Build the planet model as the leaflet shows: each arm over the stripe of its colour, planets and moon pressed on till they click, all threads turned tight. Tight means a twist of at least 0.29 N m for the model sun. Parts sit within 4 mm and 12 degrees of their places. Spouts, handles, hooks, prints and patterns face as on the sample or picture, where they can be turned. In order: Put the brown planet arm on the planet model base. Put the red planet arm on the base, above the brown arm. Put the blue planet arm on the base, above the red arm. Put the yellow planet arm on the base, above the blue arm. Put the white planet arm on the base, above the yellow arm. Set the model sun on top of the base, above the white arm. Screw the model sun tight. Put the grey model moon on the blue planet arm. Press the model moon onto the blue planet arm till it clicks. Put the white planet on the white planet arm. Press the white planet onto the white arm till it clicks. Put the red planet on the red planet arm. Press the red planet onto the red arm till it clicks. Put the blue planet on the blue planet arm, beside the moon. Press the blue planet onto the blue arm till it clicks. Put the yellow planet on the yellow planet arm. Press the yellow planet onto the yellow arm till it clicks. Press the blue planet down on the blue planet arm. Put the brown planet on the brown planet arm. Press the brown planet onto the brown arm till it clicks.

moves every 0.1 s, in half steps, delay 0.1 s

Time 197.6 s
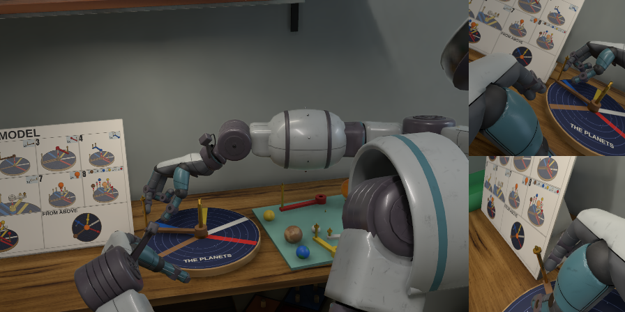C524 R448673555461577450422502563023t521527653i523588655m509554593e605631558 L456666493551561560573505432119t521514652i530370654m506370654e508702372

R511500410499474502500e499514497
R522498419500476500500
R528500438500480500500
R525500454498484499500
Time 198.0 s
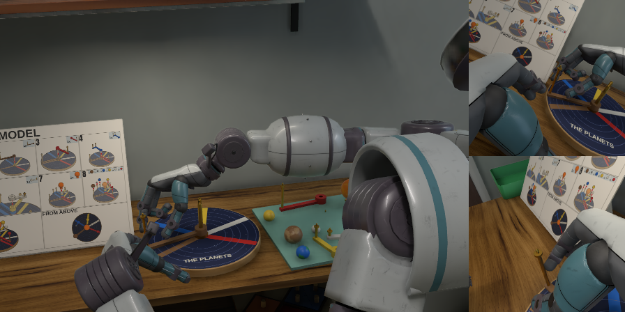C524 R451673534472577443411501545023t521527653i523588655m509554593e604634558 L456666493551561560573505432119t521514652i530370654m506370654e508702372

R520502472498490499500
R515500481498494499500
R511500488500494500500
R508498490
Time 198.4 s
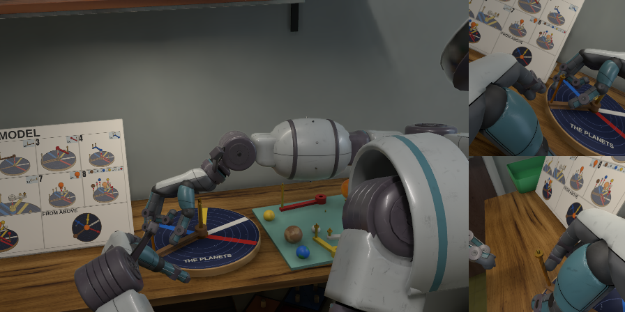C524 R455673527476577441408501539023t521527653i523588655m509554593e606636558 L456666493551561560573505432119t521514652i530370654m506370654e508702372

hold
R502500501
hold
hold
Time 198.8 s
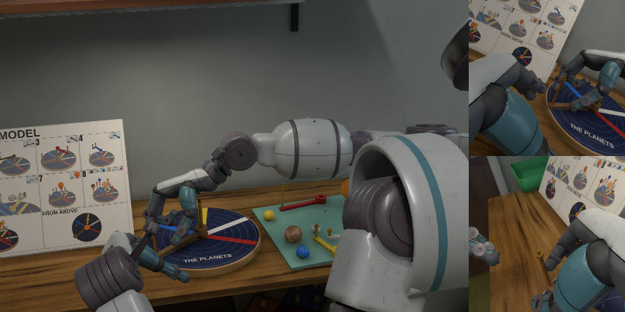C524 R456673527477577441408501538023t521527653i523588655m509554593e607636558 L456666493551561560573505432119t521514652i530370654m506370654e508702372

hold
hold
hold
R501498498
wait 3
R503480520500502500500e503482506
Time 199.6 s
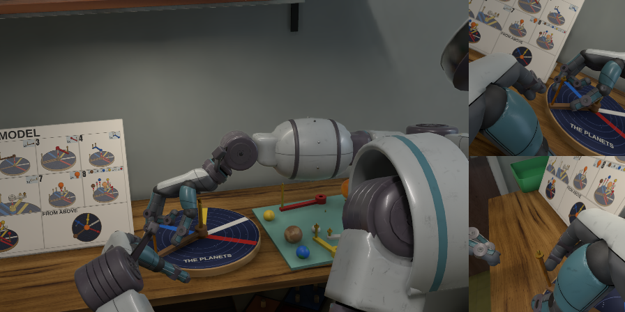C524 R456673527477577441408501538023t521527653i523588655m509554593e607636558 L456666493551561560573505432119t521514652i530370654m506370654e508702372

R506458540500506500500e509468512
R518430542501512498500e522448521
R531418531501518498500e540422531
R548414533501522498500e558410536
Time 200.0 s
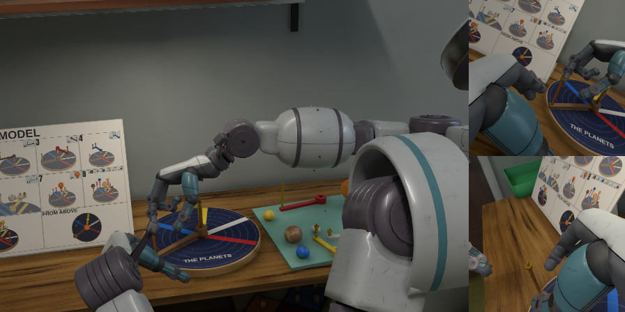C524 R457665533474577442409502542023t521527653i523588655m509554593e610630561 L456666493551561560573505432119t521514652i530370654m506370654e508702372

R563426539502522496500e568424533
R574440548502520496500e578444529
R579450551502520496500e581458524
R583458553501520498500e587462520
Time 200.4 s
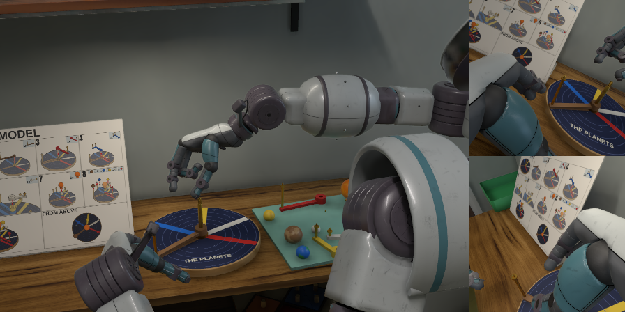C524 R469648542466579448418502557023t521527653i523588655m509554593e624614568 L456666492551561560573505432119t521514652i530370654m506370654e508702372

R585466553501520498500e589466517
R588476555502520496500e589474512
R588482555502520496500e591480509
R590488556502520496500e588484505
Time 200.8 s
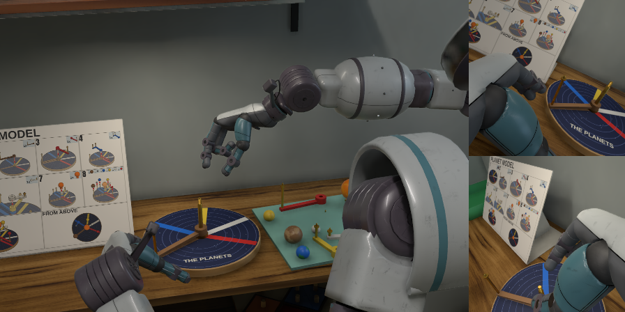C524 R488641553460580455428503569023t521527653i523588655m509554593e643607572 L456666492551561560573505432119t521514652i530370654m506370654e508702372

R590494556500520496500e590488502
R590498556500520496500e586488497
R590504556502520496500e585496494
R591510555502522496500e587500491
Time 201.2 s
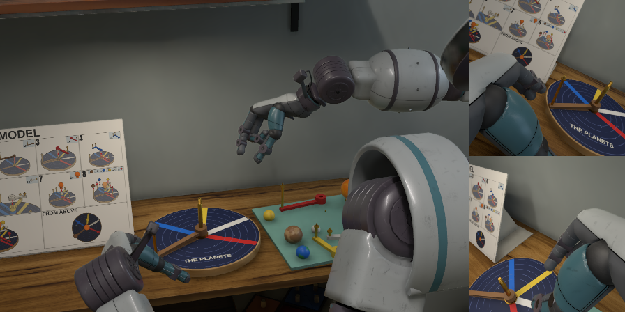C524 R507639566455581462440503580023t521527653i523588655m509554593e663604572 L456666493551561560573505432119t521514652i530370654m506370654e508702372

R589518554502522496500e582500488
R586522554502520496500e578506486
R586532552500520496500e575514484
R584538551502520496500e574516481
